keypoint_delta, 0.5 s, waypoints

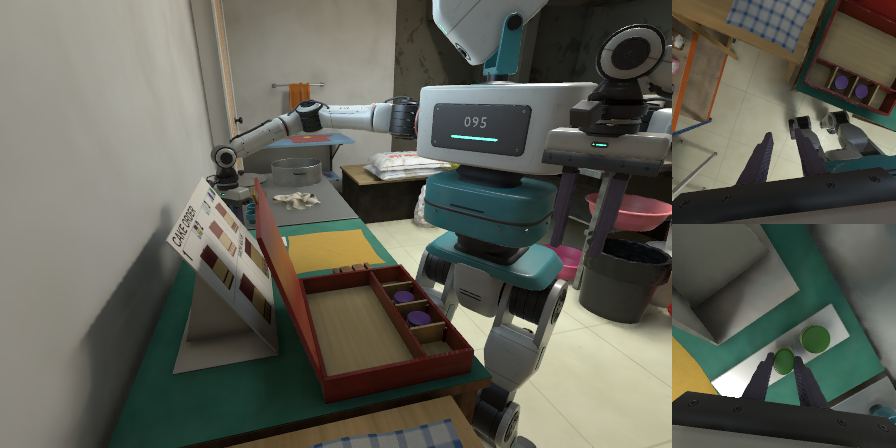R -332 440 981, 0 100 0, -88 0 48, 37. L 363 231 467, 0 100 0, -69 0 73, 40. Base. Camera 1260, -1 38 93, 100 2 0

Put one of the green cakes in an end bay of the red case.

R553426492495499501503499497 B500500500
